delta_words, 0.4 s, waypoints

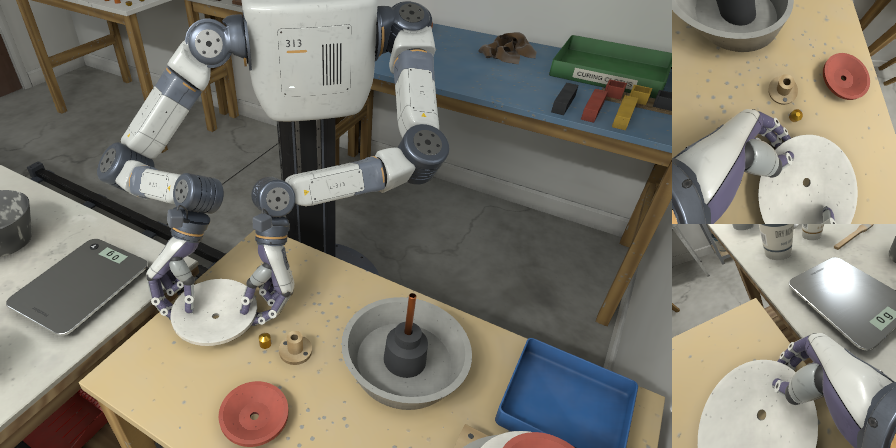R -294 759 672, 32 81 -49, -95 30 -12, 12, tips 16 35 124, 23 67 125, 7 55 126, -10 40 60, -21 40 54. L -164 757 664, -65 67 -35, -76 -55 35, 7, tips 16 -40 123, 23 -67 125, 6 -58 125, -10 -40 63, -21 -40 57. Base. Camera 782, 0 63 77, 100 0 0

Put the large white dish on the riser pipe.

R up 11 tipaway 0 close 12t500515495i499493498m499492496r500501497l500501498 L right 2 up 11 tipaway 0 close 7t500486494i499506498m500509496r500500496l500500497 B500500500
